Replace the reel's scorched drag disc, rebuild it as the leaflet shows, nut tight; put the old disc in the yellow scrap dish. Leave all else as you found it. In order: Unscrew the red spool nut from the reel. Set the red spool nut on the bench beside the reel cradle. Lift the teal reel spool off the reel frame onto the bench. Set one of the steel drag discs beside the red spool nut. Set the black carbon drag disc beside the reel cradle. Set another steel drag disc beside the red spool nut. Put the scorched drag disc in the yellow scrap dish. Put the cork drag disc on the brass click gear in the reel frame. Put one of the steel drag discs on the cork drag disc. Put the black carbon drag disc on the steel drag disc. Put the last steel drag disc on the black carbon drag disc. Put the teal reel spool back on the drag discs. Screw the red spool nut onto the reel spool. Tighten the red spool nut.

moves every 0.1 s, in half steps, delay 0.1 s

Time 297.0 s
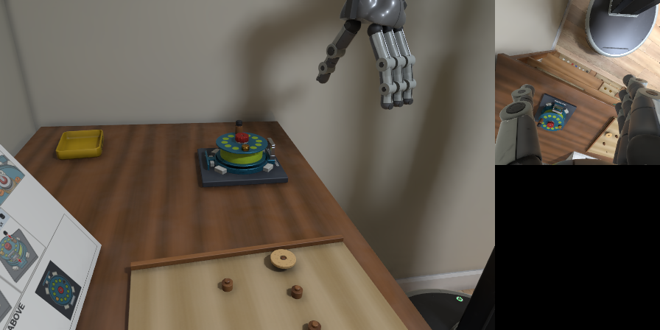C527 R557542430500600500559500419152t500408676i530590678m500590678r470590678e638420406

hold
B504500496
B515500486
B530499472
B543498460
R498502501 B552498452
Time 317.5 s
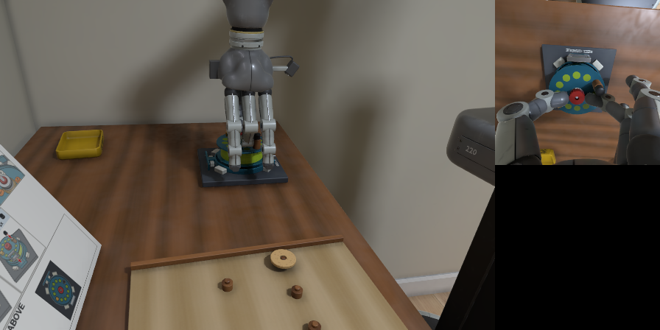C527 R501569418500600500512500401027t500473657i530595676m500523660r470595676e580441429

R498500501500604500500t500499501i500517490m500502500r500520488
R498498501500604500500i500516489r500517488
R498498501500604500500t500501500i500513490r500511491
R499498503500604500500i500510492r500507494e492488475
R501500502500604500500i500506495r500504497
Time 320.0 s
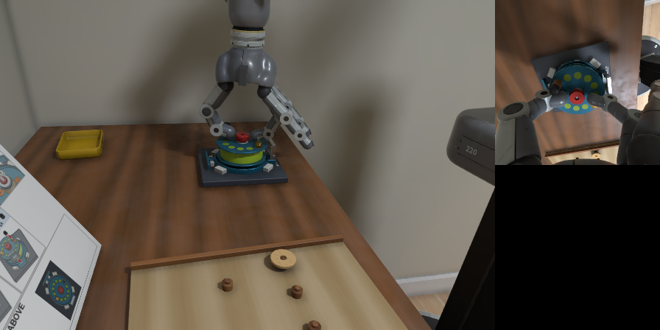C527 R502569419500600500599500485031t500472658i530625657m500526660r470625657e568431391

R500500500502502499500
hold
hold
hold
R500500500500498500500t500505500m500495500
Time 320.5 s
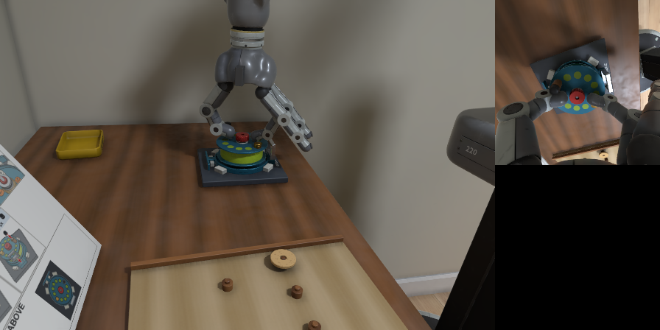C527 R502569419500600500599500484031t500472658i530625657m500526660r470625657e567431391

R502500499500496500500
Rm500495500
R500500500500498500500t500498500m500495500
R500500500500496500500t500501499i500499501m500496498r500499501
Rt500508496i500494505m500486493r500495504
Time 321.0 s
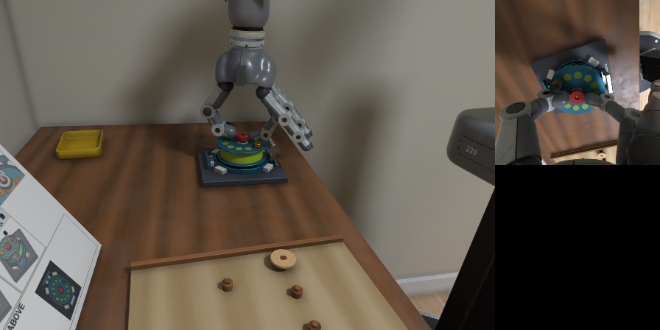C527 R502569419500600500599500487023t500474658i530625657m500521660r470625657e568431391

R500500500500496500500t500515492i500493506m500477486r500493506
Rt500516492i500492506m500475485r500493506
R500500500500498500500t500517492i500492506m500474485r500492506
R500500500500494500500i500492506r500492506
R500500500500486500500i500492505r500492506
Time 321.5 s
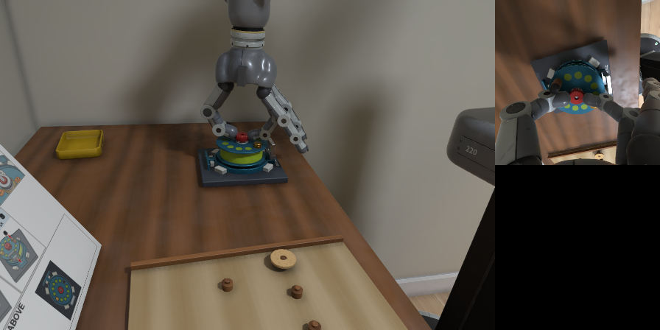C527 R502569419500600500599500489019t500477657i530615665m500519659r470615665e568431391

R500500500500472500500i500492505m500474484r500492505
R501500502499442498500i500492505r500492505
R501502502499414498500i500492505r500493504
R501502502500400500500i500492505r500493504
R501500502500398500500i500493504r500494503e511502530
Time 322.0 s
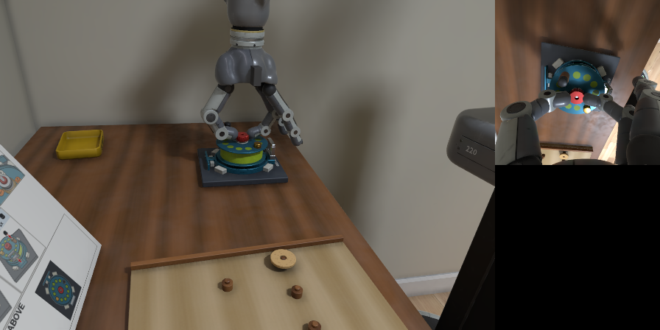C527 R502569419500600500591500541019t500477657i530602673m500519659r470604672e569431394

R501502502500398500500
R499502503500398500500i500498501r500496502
R498502501500400500500i500499500r500496502
R498502501500400500500
R498502501500398500500e508506529
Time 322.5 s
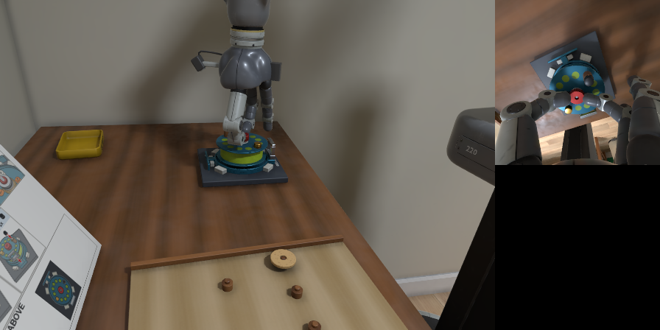C527 R502569419500600500517500599019t500477657i530597676m500519659r470597676e571431401

R498502501502398499500i500498501r500498500
R498502501500398500500
R498502501500398500500
R498502501500400500500e509508531
R497502499500398500500
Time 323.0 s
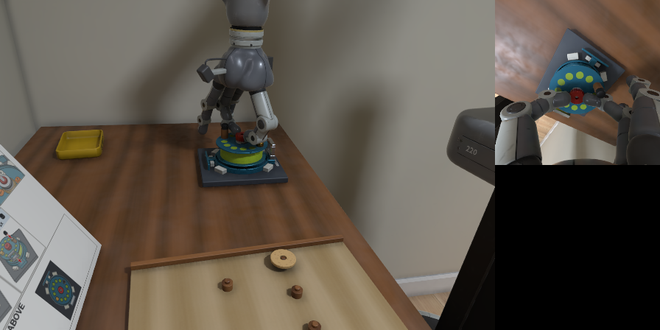C527 R501568419500600500427500569019t500477657i530595677m500519660r470594676e573433408

R497502499500398500500
R499502498500398500500
R499502498500398500500e511510530
R499502498500400500500
R499502498500400500500
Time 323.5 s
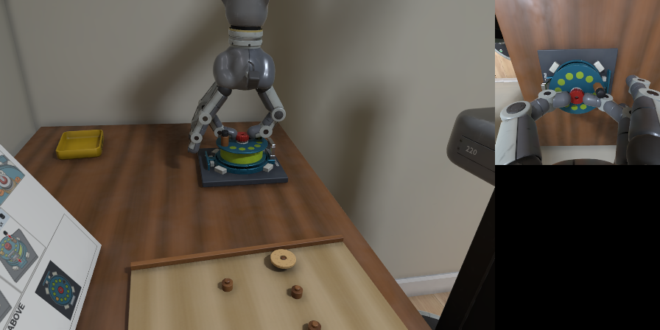C527 R501568419500600500402500478019t500477657i530595677m500519660r470594676e576435416

R499502498500398500500e511512530
R499502498500398500500
R501502497500398500500
R501502497500398500500e510516533
R502502499500398500500
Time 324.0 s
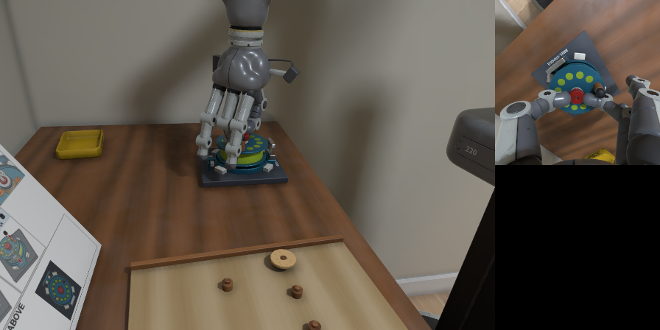C527 R501568418500600500473500404019t500477657i530595677m500519660r470594676e579439425

R502502499500400500500
R502502499500406500500
R502502499500442500500
R500502500499480498500
hold
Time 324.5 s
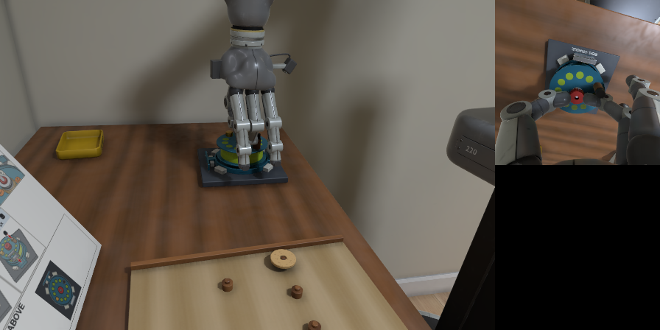C527 R501568418500600500537500407019t500477657i530595677m500519660r470594676e581441430

R500502500500502500500
hold
hold
Rt500512494m500479489
R500502500500504500500t500504498m500492497
R500502500500506500500t500499500m500501500
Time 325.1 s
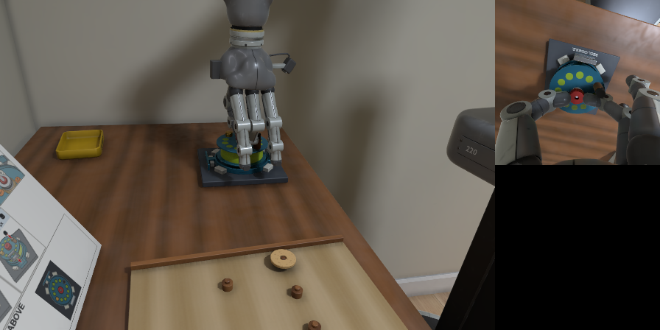C527 R501568418500600500537500407019t500477657i530595677m500519660r470594676e581441430

R499502498500512500500t500498500m500502500
R499502498500548500500t500497500m500503500e497498493
R500502500498586501500t500496500m500503500
R500500500498602501500t500496501i500515492m500505500r500514493
R498498501500604500500t500496501i500522487r500520489
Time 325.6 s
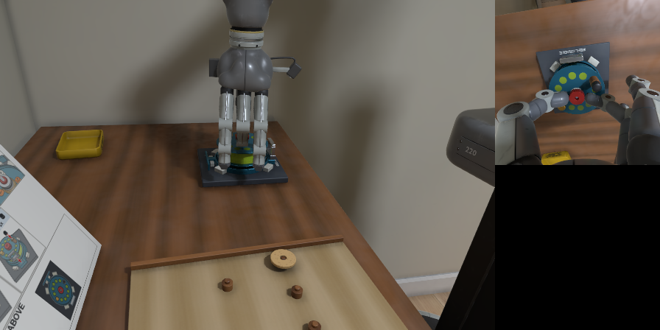C527 R501569418500600500492500400027t500473657i530595676m500523660r470595676e580441428

R498500501500604500500t500499501i500522486m500502500
R498500501500606500500i500514490r500515490e489486474
R498498501500606500500t500501500i500510492r500512491
R498498501500604500500r500509493
R501500502500602500500i500504496r500505496
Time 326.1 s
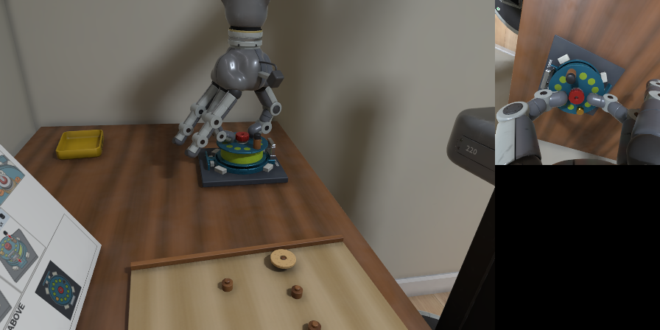C527 R501569419500600500411500454032t500471658i530622660m500526660r470621660e577436420

R501500502500604500500
R501500502500604500500r500501499e494492476
R500500500500604500500
R503500501500604500500
R500498500501604502500r500502498
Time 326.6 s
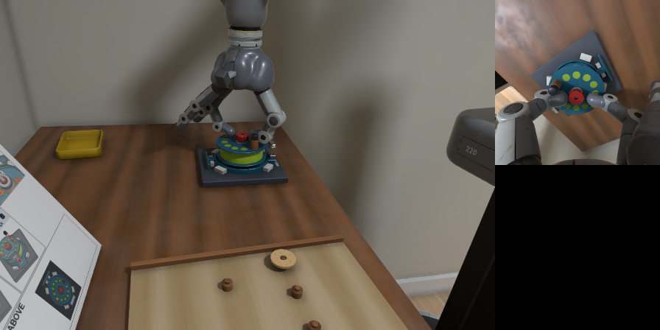C527 R501569419501600500414501550031t500471658i530624657m500526660r470623659e574434412

R502500499501604502500
R503500501500602500500e493494479
R503498501500602500500
R500500500500604500500
R501500497500604500500
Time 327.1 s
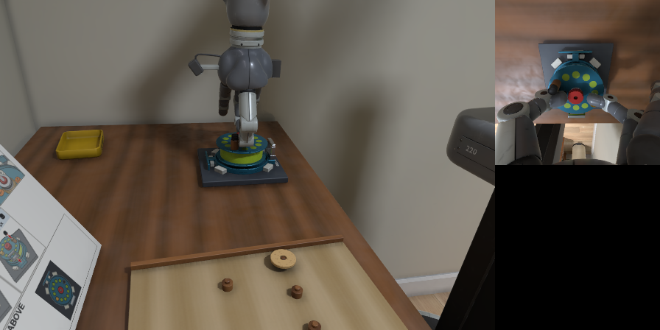C527 R502568419500600500496500600031t500471658i530624657m500526660r470623659e572432404

R501500497500604500500e495496478
R502500499500604500500
R500500500500604500500
R499500498500604500500
R499500498502604499500
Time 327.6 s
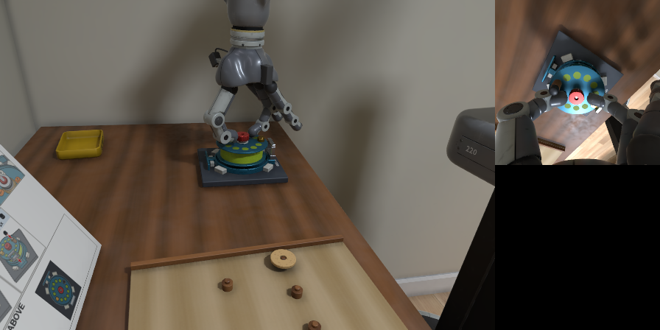C527 R502569419500600499582500557031t500471658i530624657m500526660r470623659e570431397

R502500499502604499500e492498477
R499500498500596500500
R500500500500558500500
R500500500500520500500
hold
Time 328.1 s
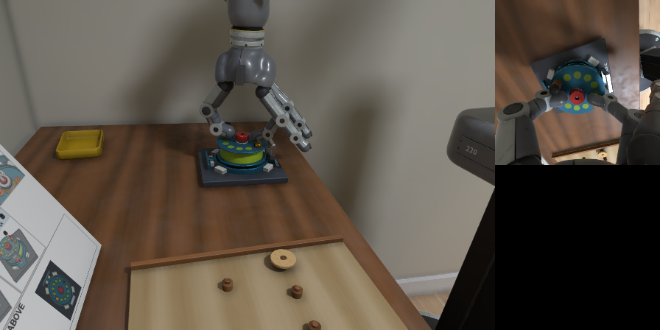C527 R502569419500600500599500483031t500471658i530624657m500526660r470623659e568431391

hold
hold
R500500500500498500500t500505500m500495500r500502498
R500500500500496500500
R500500500500496500500m500495500
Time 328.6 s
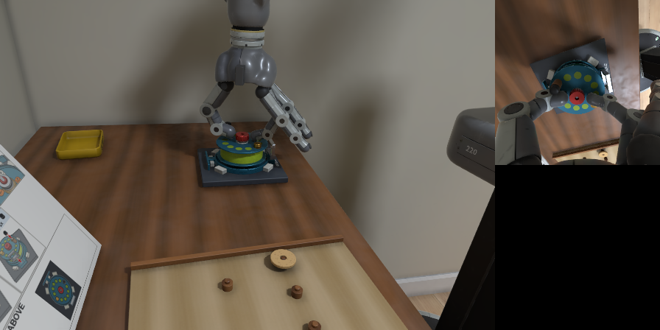C527 R502569419500600500599500484027t500473658i530624657m500524660r470623659e568431391

R502500499500496500500t500499500m500495500
R502500499500496500500t500501499i500500501m500495498r500502498
Rt500508495i500496504m500486492r500499501
R500500500500498500500t500515492i500493506m500477486r500496504
R500500500500496500500t500516491i500493506m500475484r500493506
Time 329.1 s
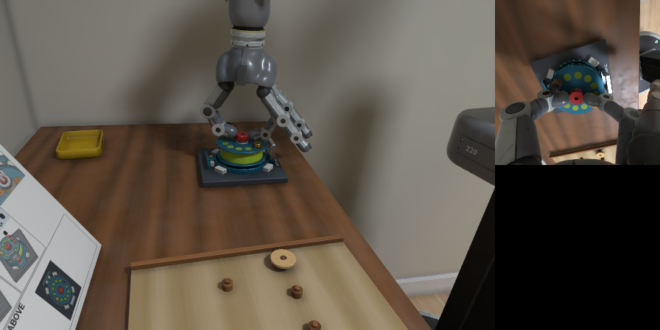C527 R502569419500600500599500487020t500475657i530623659m500519659r470621661e568431392

R500498500500496500500t500517492i500492506m500474485r500491507
R500498500500494500500i500492506r500492506
R500498500500486500500i500492506r500494504
R500498500500472500500i500492505r500496503
R500500500500442500500i500492505r500496502
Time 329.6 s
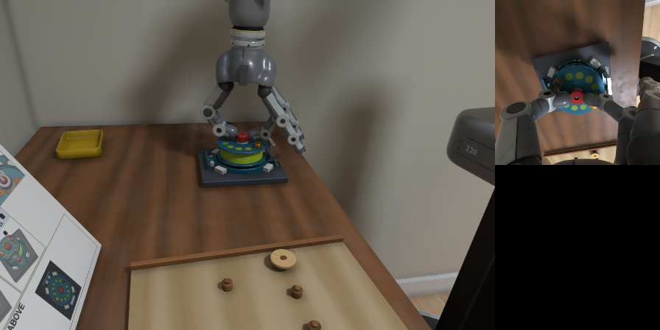C527 R502569419500600500600500497019t500477657i530611668m500519660r470610669e568431392

R500500500500414500500i500492505r500496502
R501500502502400499500i500492505r500498501e511502526
R501500502502398499500i500494503r500495503
R501500502500398500500
R498500501500398500500
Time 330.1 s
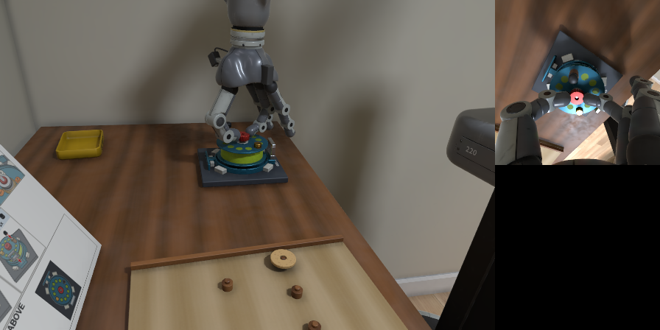C527 R502569419500600500568500573019t500477657i530599675m500519660r470604672e570431397

R498500501500398500500i500497501m500473484
R498500501500400500500e509504531
R498500501500398500500i500496501r500499500
R498500501500398500500
R498500501500400500500r500498500
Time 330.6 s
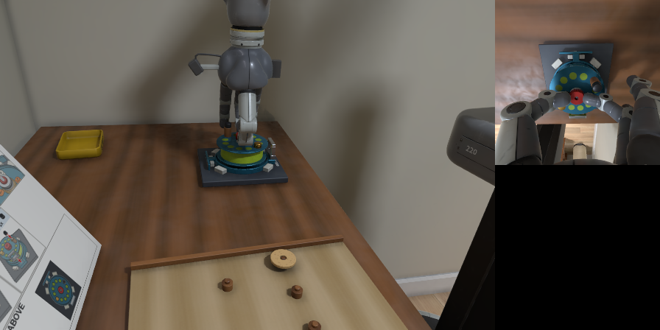C527 R501568419500600500477500597019t500477657i530595676m500519660r470601674e572432404

R498500501500400500500r500497501
R497500499500398500500r500496502e508508529
R499500498502398499500r500496502
R499500498500398500500
R499500498500398500500e509510531
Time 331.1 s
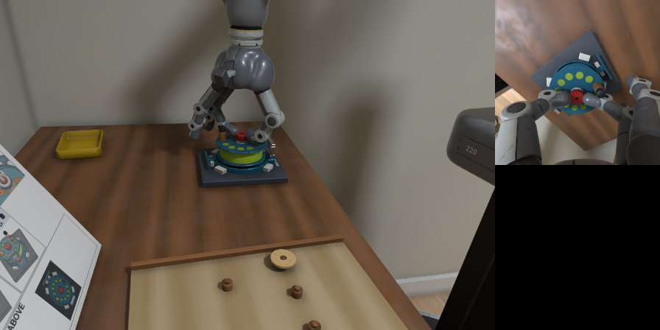C527 R501568419500600500407500536019t500477657i530594676m500519660r470596676e574433411

R499500498500400500500
R499500498500398500500
R499500498500398500500
R501500497500400500500e511514530
R501500497500400500500
